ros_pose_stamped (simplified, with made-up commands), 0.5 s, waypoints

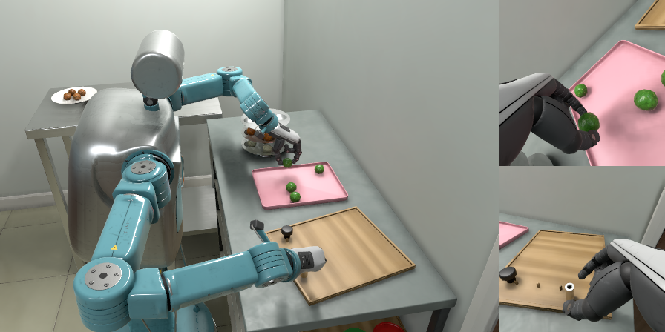R 429 -369 80, 0 62 -79, 100 0 0, 25, tips 15 19 124, 15 75 126, 6 43 74. L 514 94 64, 0 0 -100, -100 0 0, 16, tips 16 -24 124, 15 -68 125, 7 -44 67. Base. Camera 211 -1045 793, 13 83 -54, 99 -16 -2
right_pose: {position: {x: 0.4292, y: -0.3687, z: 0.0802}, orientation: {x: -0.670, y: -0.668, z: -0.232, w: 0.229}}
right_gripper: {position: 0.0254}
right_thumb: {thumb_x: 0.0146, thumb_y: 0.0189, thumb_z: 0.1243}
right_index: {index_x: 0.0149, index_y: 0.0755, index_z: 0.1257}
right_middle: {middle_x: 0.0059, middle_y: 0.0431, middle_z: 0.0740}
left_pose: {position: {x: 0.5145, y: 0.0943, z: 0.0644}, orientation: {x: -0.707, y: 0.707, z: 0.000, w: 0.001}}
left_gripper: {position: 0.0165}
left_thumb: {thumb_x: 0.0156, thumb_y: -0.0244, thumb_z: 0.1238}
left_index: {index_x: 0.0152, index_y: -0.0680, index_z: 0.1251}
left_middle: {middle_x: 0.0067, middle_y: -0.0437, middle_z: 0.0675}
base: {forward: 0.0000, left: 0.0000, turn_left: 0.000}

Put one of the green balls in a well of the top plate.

right_pose: {position: {x: 0.4285, y: -0.3679, z: 0.0812}, orientation: {x: -0.670, y: -0.668, z: -0.230, w: 0.228}}
right_thumb: {thumb_x: 0.0145, thumb_y: 0.0187, thumb_z: 0.1243}
right_index: {index_x: 0.0148, index_y: 0.0754, index_z: 0.1258}
right_middle: {middle_x: 0.0059, middle_y: 0.0432, middle_z: 0.0738}
left_pose: {position: {x: 0.5391, y: 0.1815, z: 0.1444}, orientation: {x: -0.707, y: 0.708, z: -0.001, w: -0.002}}
left_gripper: {position: 0.0019}
left_thumb: {thumb_x: 0.0163, thumb_y: -0.0299, thumb_z: 0.1228}
left_index: {index_x: 0.0161, index_y: -0.0620, index_z: 0.1241}
left_middle: {middle_x: 0.0067, middle_y: -0.0448, middle_z: 0.0640}
base: {forward: -0.0001, left: 0.0000, turn_left: 0.000}
